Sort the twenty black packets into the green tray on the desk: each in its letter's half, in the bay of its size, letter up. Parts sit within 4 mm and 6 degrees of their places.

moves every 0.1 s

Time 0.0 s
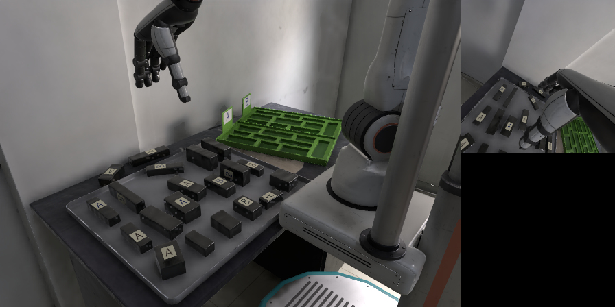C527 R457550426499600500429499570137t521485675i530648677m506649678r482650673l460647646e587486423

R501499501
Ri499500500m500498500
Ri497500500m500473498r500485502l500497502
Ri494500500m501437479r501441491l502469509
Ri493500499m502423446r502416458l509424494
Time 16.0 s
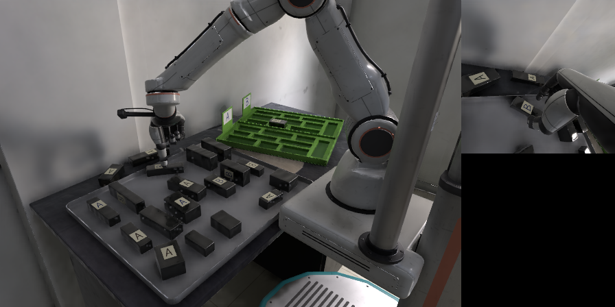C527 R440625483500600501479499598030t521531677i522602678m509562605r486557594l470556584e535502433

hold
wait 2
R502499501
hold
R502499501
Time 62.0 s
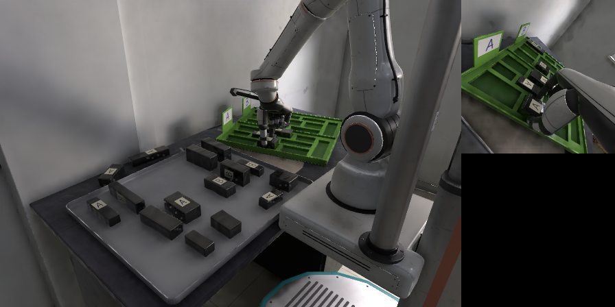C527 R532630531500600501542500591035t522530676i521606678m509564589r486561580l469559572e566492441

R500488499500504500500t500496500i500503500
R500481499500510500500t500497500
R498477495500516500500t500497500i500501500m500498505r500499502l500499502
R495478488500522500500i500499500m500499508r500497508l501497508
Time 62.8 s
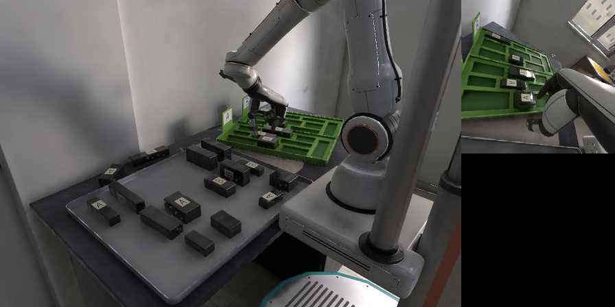C527 R526617518499600502586499551038t522526676i521608678m509562603r486558592l469555581e563492439

R486495468498530500500r500500503l501499505
R486495468498530500500m500500502
R486495469498529500500
R487495469498529500500
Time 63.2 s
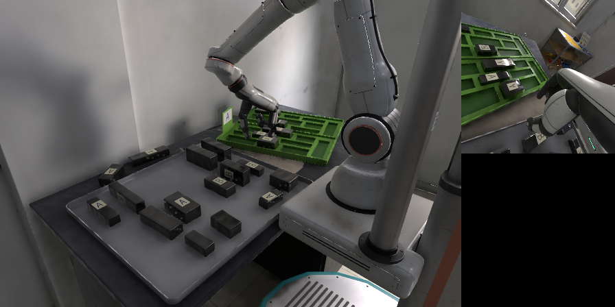C527 R520614505500600502600500509038t522526676i521608678m509562605r486558593l470555584e556494442

R487495468498529500500r500499500
R486495468498530501500
R487497471499529501500
R490501474499528500500
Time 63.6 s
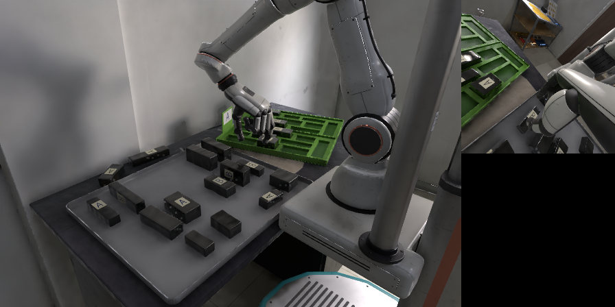C527 R514613492500600502594501466038t522526676i521608678m509562605r486557594l470555584e553496444

R492506480498525501500
R495511486498521501500
R498513492499515501500
R500512497499509501500
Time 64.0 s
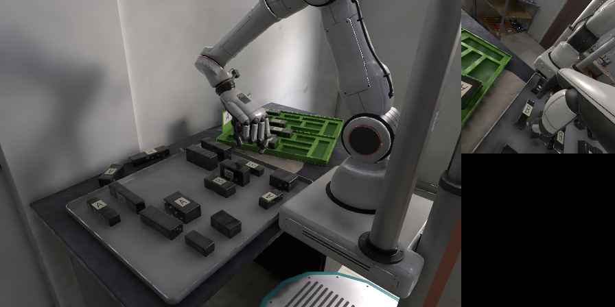C527 R512618487500600502581501442038t521526676i521608678m509562605r486557594l470555584e550498447

R501507499
hold
R502500500500500501500
hold
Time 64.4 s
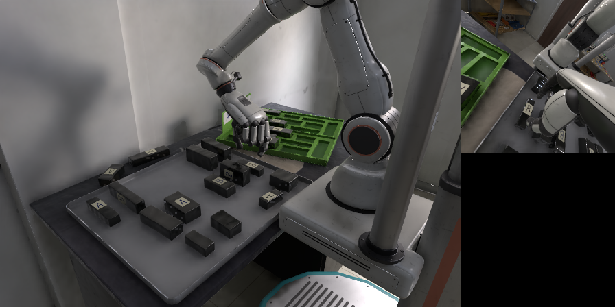C527 R512619487499600501580501440038t521526676i521608678m509562605r486557594l470555584e550498448

hold
Rt500494500i500505500
R501501499t500489500i500511500
Rt500484500i500515500
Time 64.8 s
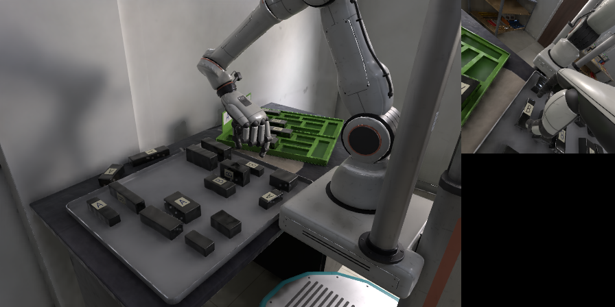C527 R512619486499600501580501440050t521518677i521616678m509562605r486557594l470555584e550498448

R501501499t500483500i500517500
R501501499t500484500i500515500
R501502499500501500500
R501504500
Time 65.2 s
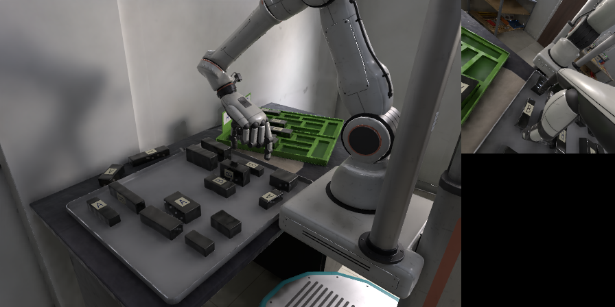C527 R512620486499600501580501440076t521500677i521633678m509562605r486557594l470555584e549498448

R501508500
R501514500
R501519500
R501522500
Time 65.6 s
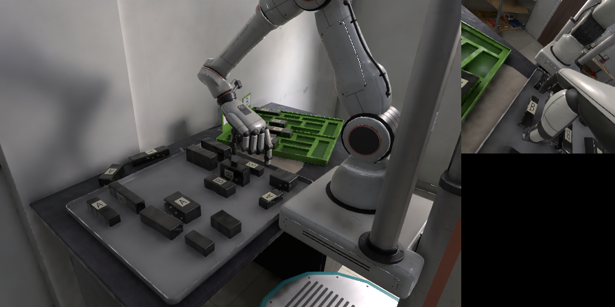C527 R512628486500600501580501439077t521499677i521633678m509562605r486557594l470555584e547500450

R501521500
R501516499
R501509499
R501504500
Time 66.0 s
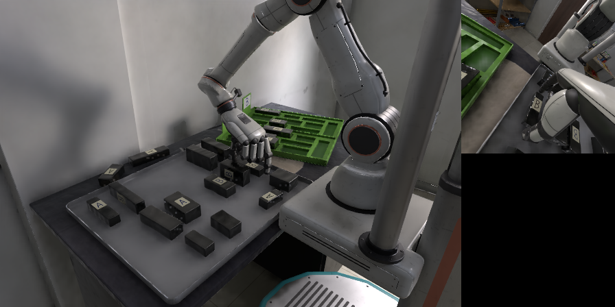C527 R512634486500600501580501439077t521499677i521633678m509562605r486557594l470555584e544502452

hold
R501499500
hold
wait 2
Rt500506500i500495500
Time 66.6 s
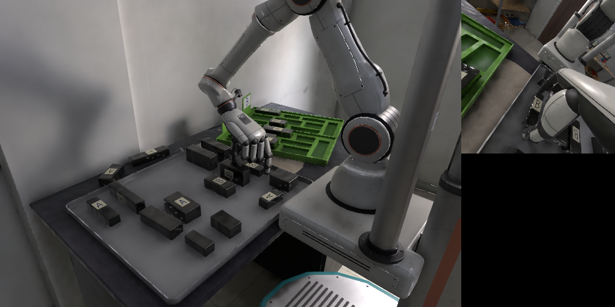C527 R512634486499600501580501439077t521499677i521633678m509562605r486557594l470555584e544502453

Rt500512500i500490500
Ri500489500
Rt500510500i501492500m500500498r500501499l500500499
Rt501522500i502479500m500500496r500501496l501501497
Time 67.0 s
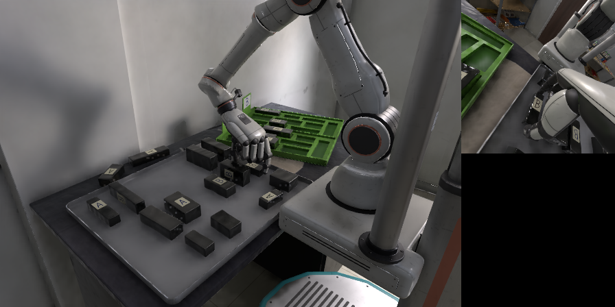C527 R512634486499600501580501440065t521508676i521625678m509562605r486557593l470555584e544502453

Rt502536497i503465497m500500495r500500496l501501496
R501497500t502539496i502461496m500500495r500500496l501501496
R501492500t502541495i502459495m500500496r500500496l501501497
R502485501500499500500m500500496r500500496l501501497
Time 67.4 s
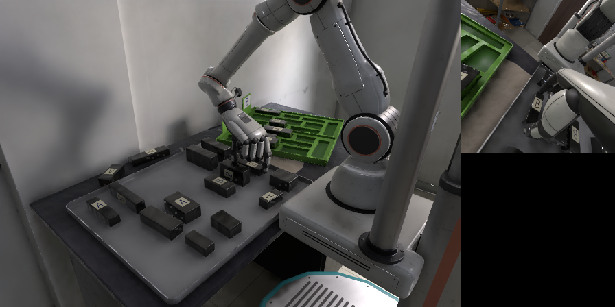C527 R512633486499600501580501440062t521510677i520624678m509562599r486557588l470557579e545502452

R504479505t502539495i504461496m500500496r500501496l500501497
R511477515500498500500t502537495i504463496m501500496r500501496l500501497
R521480528500498500500t502535496i504465497m501500496r499501496l500501497
R530485541500498500500t501532497i502467497m500500496r499501496l500501497
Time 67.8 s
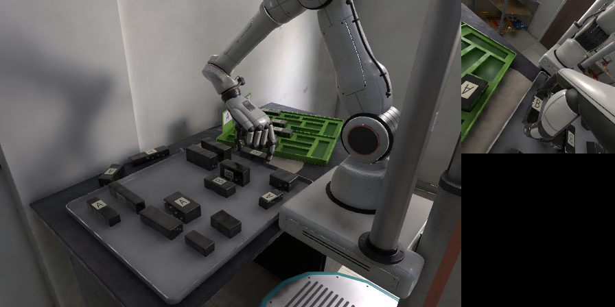C527 R517624493499600501581501442062t522510677i521625678m509562594r486558583l470558575e550499451

R536490549500498499500t501530498i502470498m500501496l500501497
R540492554500497499500t501527498i502472498r500502498
R540493554501497499500t501526498i502473499m500502498r500502498l500501499
R540492554501497499500i502474499
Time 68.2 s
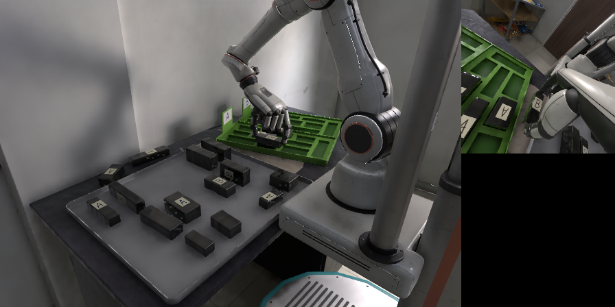C527 R533620515498600500583501445063t521510677i521625678m509563590r486560580l469559572e555500458

R541492555501497499500r499502499
R540494554t501527498i502472498
R540496554502498499500
R540498555502497499500
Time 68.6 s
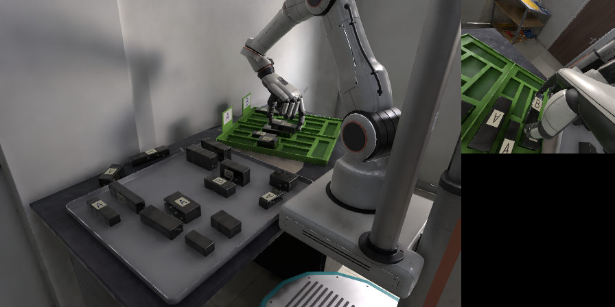C527 R550617538498600499585501448064t522510677i522625678m509564589r485561579l469560572e559505469

R539502554502497499500
R540505555502497499500
R540507553502497499500t501526498i501473498
R540507553502497499500
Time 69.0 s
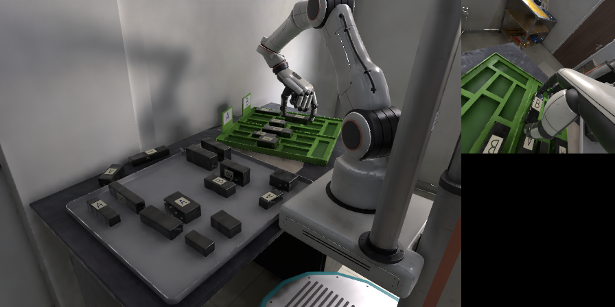C527 R567618562499600499587500451064t522510677i521624678m509564589r485561579l469560572e563515483

R540507554502497499500i501474499
R540507554502497500500t501525498i502475499
R540508554502497500500t501524499i502476499
R535510548503497499500
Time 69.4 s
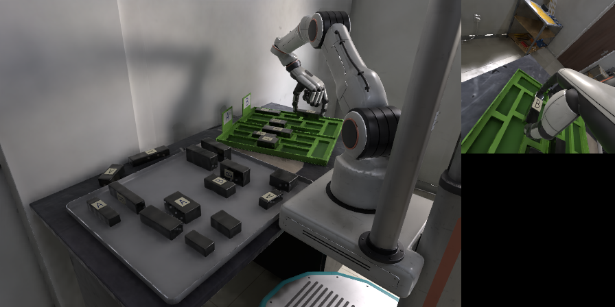C527 R584622585499600498589500455064t521510677i521624678m509564589r485561579l469560572e569532497

R527513537503497499500
R517513524t501526499i502474499
R509511512t501528498i502473498
R502507504502499500500t501529498i502472498
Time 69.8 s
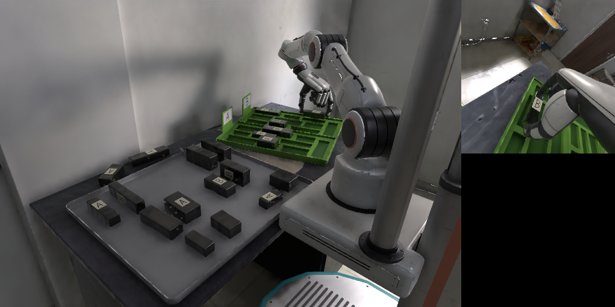C527 R592627596500600499590500457064t521509677i521624678m509564589r485561579l469560572e572546505

R500502501t501530497i502470498
Ri502471498
Rt502529498
Rt502528498i502473499
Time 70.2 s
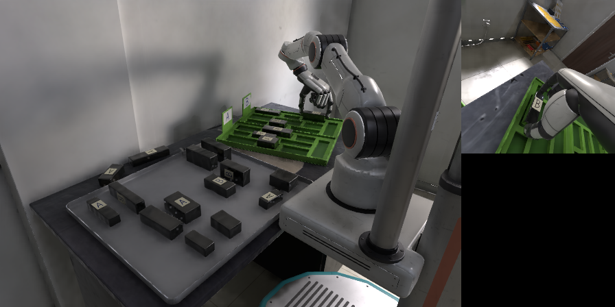C527 R592628597500600500590501457064t521509677i521624678m509564589r485561579l469560572e572546505

hold
Rt501526498i502474499
Rt501527498i502472498
Rt501529498i502471498
R500498497
hold
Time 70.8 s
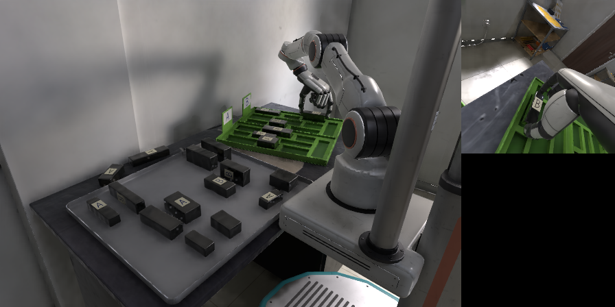C527 R592628596500600501590501457064t522510677i521624678m509564589r485561579l469560572e572545504

hold
hold
Rt502528498i502473498
R499501498
R499502498
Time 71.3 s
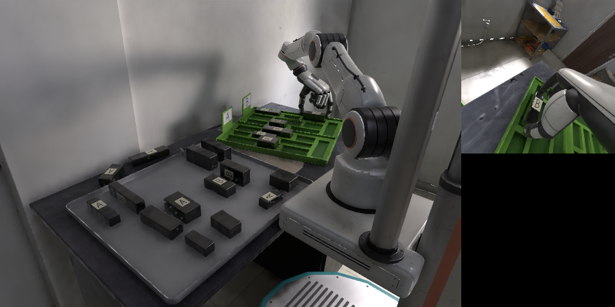C527 R592629596500600501590501457064t522509677i521624678m509564589r485561579l469560572e572545504

R499503499t501527498
R500504499t501526498i502474499
R500505499t501525498i501475499
R500504498500500500500i501476499
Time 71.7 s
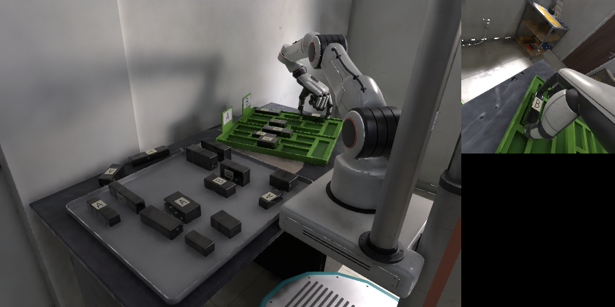C527 R592631596500600500591501457064t522509677i521624678m509564589r485561579l469560572e572546505

R500504498
R500503499i502475499
hold
hold
Rt501523499i502477499
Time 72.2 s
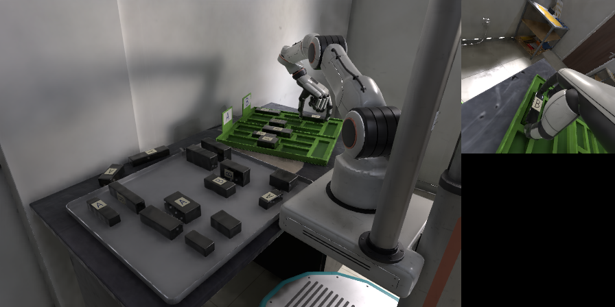C527 R592632596500600500590500457064t522509677i522624678m509564589r485561579l469560572e572546505

Rt500511500i500489500
Rt500499500i499500500
Ri500501500
Rt500499500i500502500
Rt500499500i500502500
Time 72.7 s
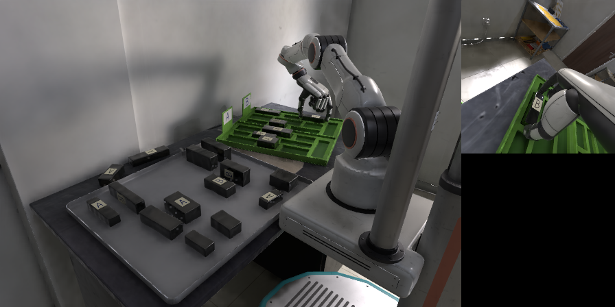C527 R592632596500600500590501457067t522507677i521627678m509564589r485561579l469560572e572546505

Rt500497500i500503500
Rt500493500i500506500m500498506r500500504l500500503
Rt500494500i500504500m500499508r500497508l501497507
Rt500497500m500499508r500498505l502495507
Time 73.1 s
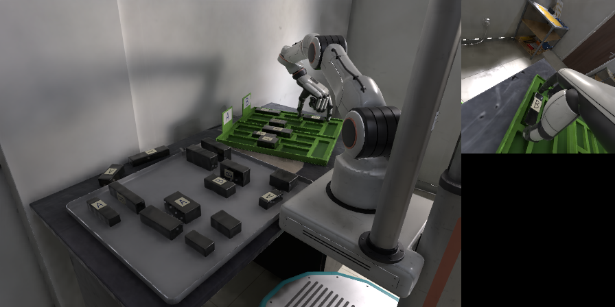C527 R592632596500600500591501457075t522501677i521632678m509563594r485560583l469559575e572546505

Rm500500509r500497508l501497507
R500496499m500499508r500498506l500500504
R500492499499500500500r500499506l500501504
R498487494499501500500m500500503l501500502
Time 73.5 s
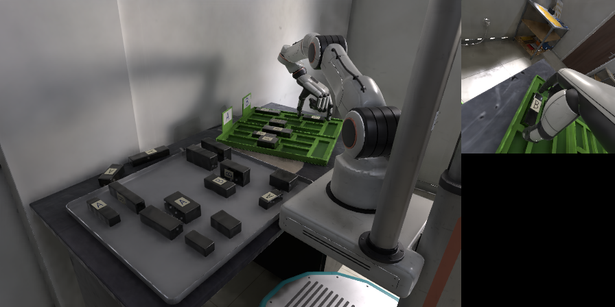C527 R592631596500600500591500457075t522501677i521632678m509562604r486557592l469556583e572546505

R495484487498502501500r500500502
R490484475497503502500l501499501
R484487461495503502500
R479490449495504502500
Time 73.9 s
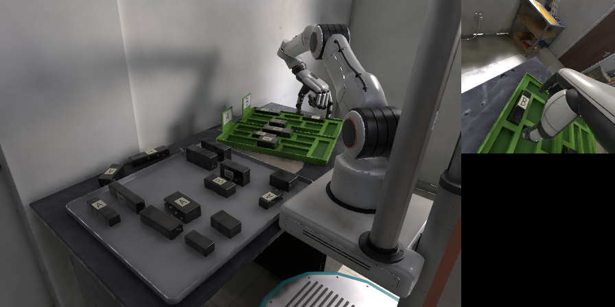C527 R588625586497600496589501454075t522501677i521632678m509562605r486557594l470555584e571535500

R476494441494504503500
R475496438494504503500
R475497438494504503500
R474497437493504503500
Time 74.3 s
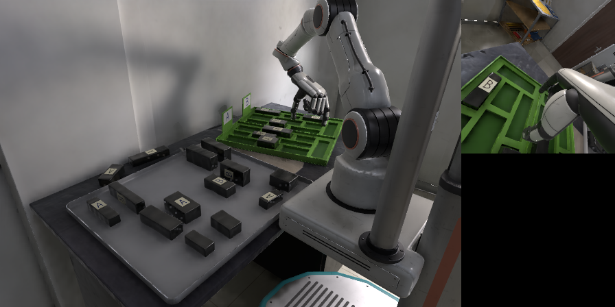C527 R577624561493599491586502449075t522501677i521632678m509562605r486557594l470555584e569517486

R474497437493504503500
R475497438493505503500
R474497437493505503500
R474497437493504503500
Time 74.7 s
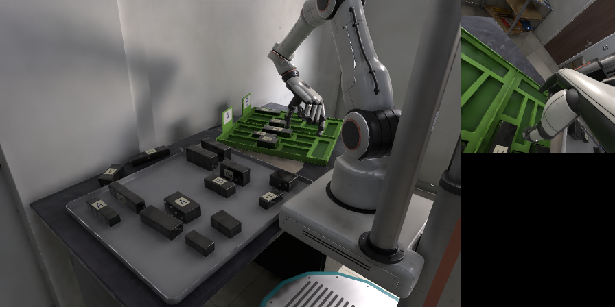C527 R566623534488598484583501444075t522501677i521632678m509562605r486557594l470555584e567506473

R474497437493504504500
R476497439494504504500
R475497437494505504500
R474497437494504504500
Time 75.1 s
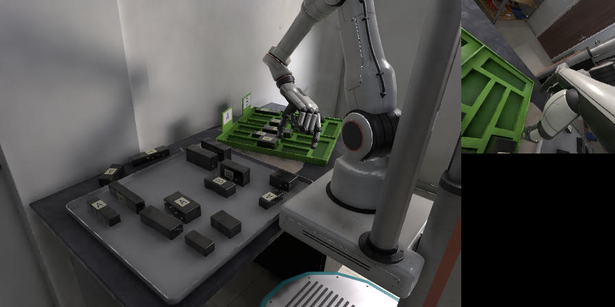C527 R554622507482596479579502439075t522501677i521632678m509562605r486557594l470555584e567498460

R475498438493504504500
R475498439493504504500
R475498438494504504500
R475497439494504504500
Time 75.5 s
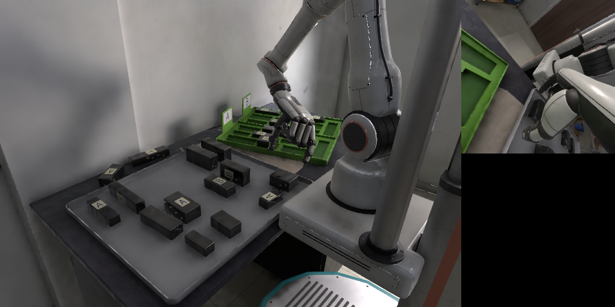C527 R543621480476593474575501434075t522501677i521632678m509562605r486557594l470555584e568493447

R475497438494504505500
R476498439494504505500
R476499439494505505500
R479502448495504505500
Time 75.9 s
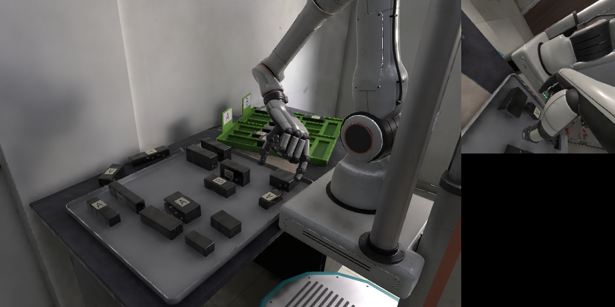C527 R532621454469590470571501429075t522501677i521632678m509562605r486557594l470555585e571490435

R484505459495503505500
R490506474496503504500
R495506487
R499504495
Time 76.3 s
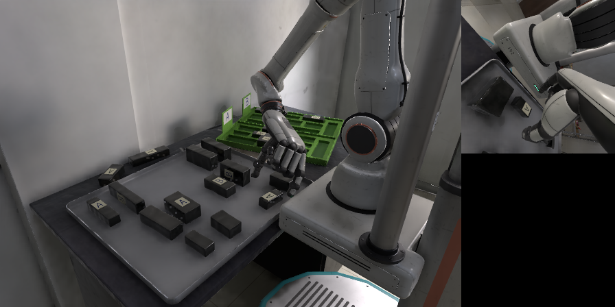C527 R526623441464588468568501427075t522501677i521632678m509562605r486557594l470555585e572489432

R500502499
R500500500499500501500
hold
hold
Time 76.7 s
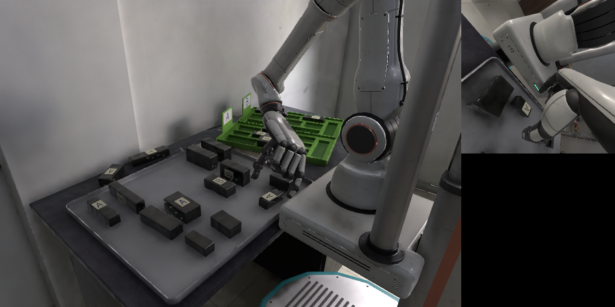C527 R526624441463587467568501427075t522501677i521632678m509562605r486557594l470555585e571489432

hold
R501500501
R501501502
hold
hold
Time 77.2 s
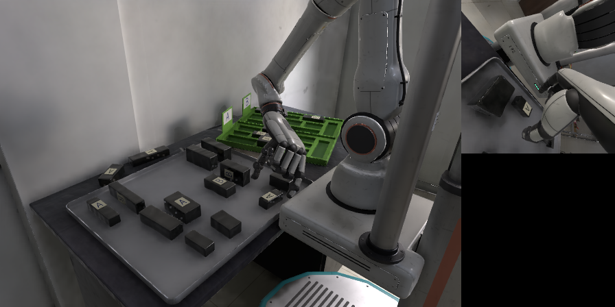C527 R526624441463587467568501427075t522501677i521632678m509562605r486557594l470555584e571489433

R500500500t500501500i501499500
R500505500t500507500i501494500
R501510500t500512500i500488500
R501517500t500512500i500487500
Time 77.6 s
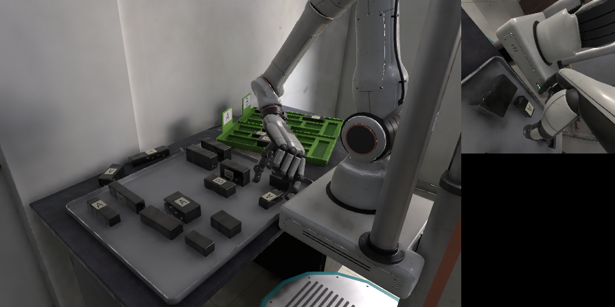C527 R526627441463587467568501427062t522510677i522623678m509562605r486557594l470555584e570490435

R501521500t500512500i500488500
R501519500t500510500i500488500
R501512500t500510500i500488500
R501506501t500510500i500488500
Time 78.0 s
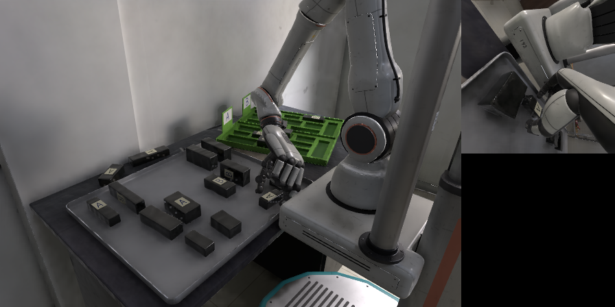C527 R526635441463587466568501427042t522522677i522607678m509562605r486557594l470555585e564492440

Rt500509500i500495500
Rt500508500i500495500
Rt500502499i500495499m500500499r500500499
Rt501513498i502482497m500500496r500500497l500501497
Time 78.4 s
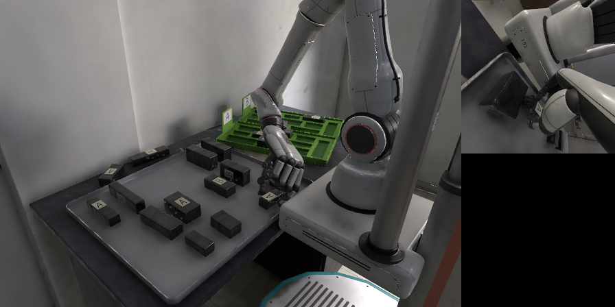C527 R526635441463587467568501427029t522530676i522600677m509562605r486557593l470555584e564492441

Rt499500500i499500500m499500500r501500500l501500500
Rt500509499i500494499m500500499r500500498l500500499
Rt501520496i502484496m500500497r500501496l501501497
Rt503534490i505468489r500500496l501501496
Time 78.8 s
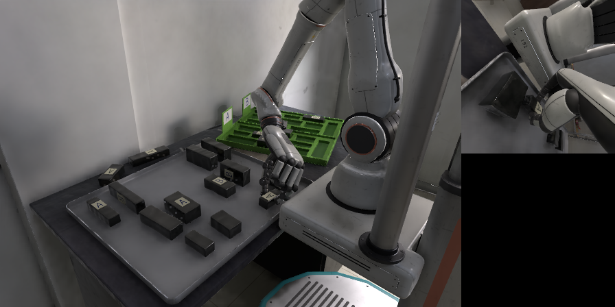C527 R526635441463587467568501427015t522541675i523591676m509562601r486558590l470556581e564492441

Rt499498501i499503501m500500503r500500503l500500502
Rt501511497i501490497m500500502r500500502l500499502
Rt502525492i502476492m500500497r500501497l500500498
R500498500t503532489i504469489m500500495r500500496l501501496
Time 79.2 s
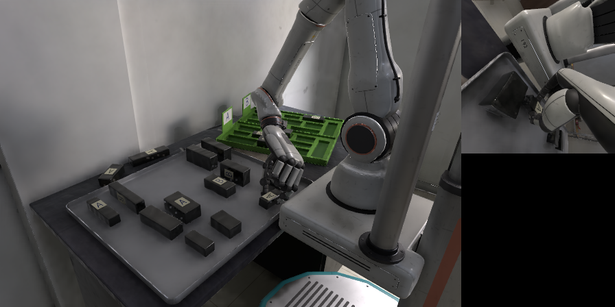C527 R526635441463587467568501427014t522542675i522591676m509562600r486558589l470556580e564492441

R500494500m500500495r500500496
R500487504501502499500t504533489i506468488m500500496r500501496l501501497
R498477512502504497500m500500496l501501497
R495469524505507494500m500500496r499501496l500501497
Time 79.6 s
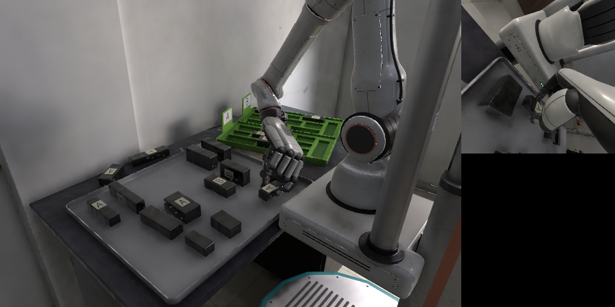C527 R526627445464589471565501424013t522542675i524590677m509562595r486558585l470557577e568491437

R492467538507511490500t503533488m500500496r499501496l500501497
R490467548508514488500m500500496l500501497
R489470555507516488500
R488474558506517489500t505533488m500501497r500502498l500501498
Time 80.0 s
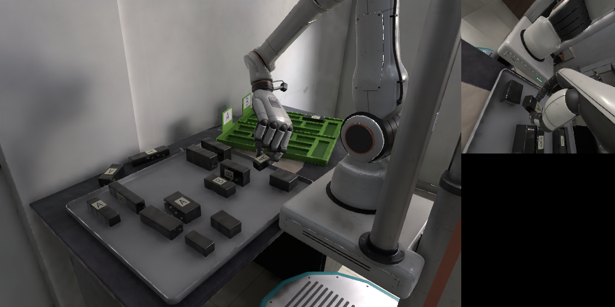C527 R522614467475596487547500412013t521542675i525590677m509562591r486559581l469559573e570490436

R488479561504518490500
R488483563503518492500
R489487565503519495500
R490492564502519497500
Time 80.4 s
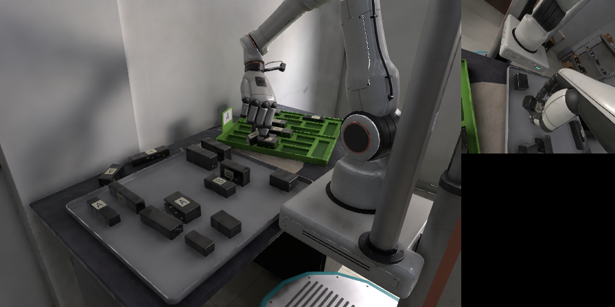C527 R518607494483599496521499402014t521542675i525591677m509563589r486561580l469559572e564494449

R490497566502519500500
R490503566502518503500
R491508565502519506500
R493513564502519508500
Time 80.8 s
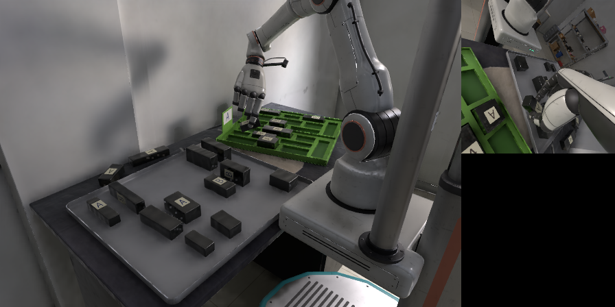C527 R513609523479598500493499400014t521542675i525591677m509563589r486561580l469559572e561503467

R494518564503518511500
R494522561505518513500
R494526557507518515500t506533488m500501500r499501499
R495528551507516515500
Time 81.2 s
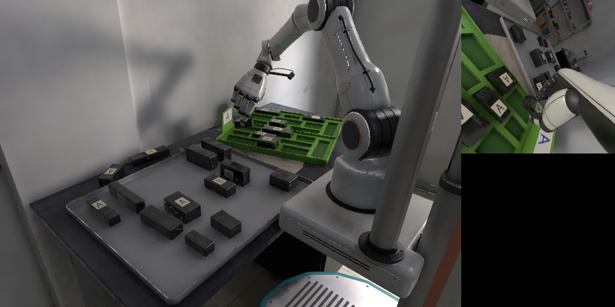C527 R509619549464593511468499405014t522542675i525590677m509564589r486561580l469559572e563515483

R497529540507512513500
R498526528507509510500
R499520515505505506500
R500511504503502503500
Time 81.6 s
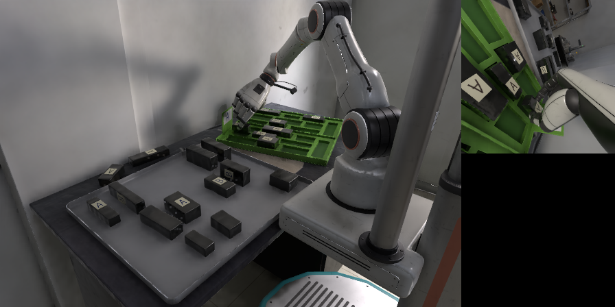C527 R508629560455587520459499409014t522542675i525590677m509564589r485561579l469559572e566522490

R500504500
hold
R500499499
R500499499501500500500
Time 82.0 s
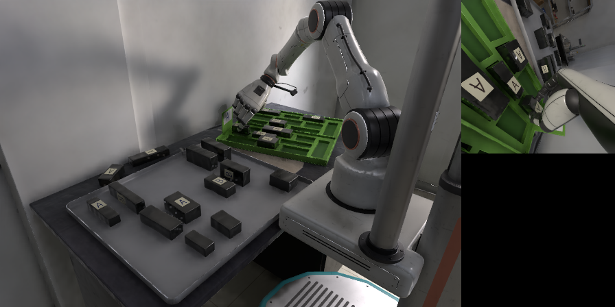C527 R508629560455587521458500409014t522542675i525590677m509564589r485561579l469559572e566522490

hold
hold
hold
Rt506533488
R500499498
